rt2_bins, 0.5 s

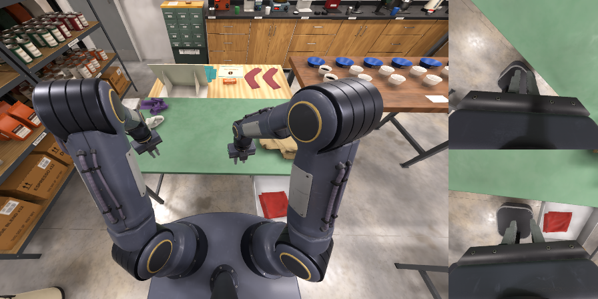R 404 -73 980, 0 0 -100, 18 -98 0, 29. L 442 333 982, 0 0 -100, 66 -75 0, 12. Base. Head 0 55. Camera 44 -1 1591, 57 0 -82, 0 -100 0

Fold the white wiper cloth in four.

0 128 129 128 128 128 128 189 128 129 128 127 128 128 226 184 222 128 128 128
